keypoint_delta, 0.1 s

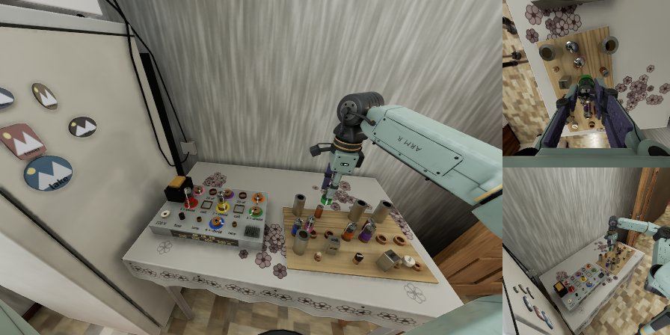R 246 356 386, 0 100 0, 29 0 96, 27. Base. Head 24 35. Camera 567, 0 58 82, 100 0 0

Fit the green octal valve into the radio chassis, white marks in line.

R449500510499499511500499490 B500500500
